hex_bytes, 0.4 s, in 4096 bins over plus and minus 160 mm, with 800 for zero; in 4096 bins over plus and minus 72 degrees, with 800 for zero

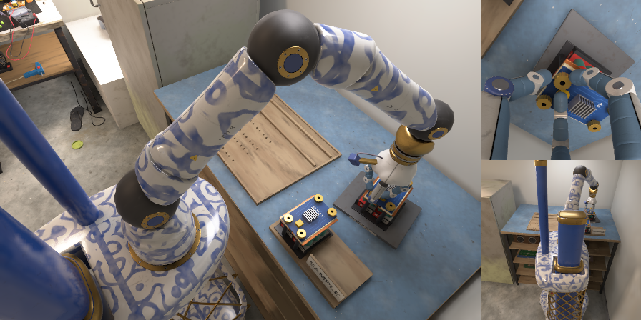R 345 629 390, -1 100 0, 63 1 78, 25, tips 0 -20 146, 17 10 146, -18 10 146. Base. Camera 1597, 1 79 61, 100 -2 0

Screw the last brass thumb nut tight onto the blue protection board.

8008038047FE805292D40800800800800800800800800800800800800
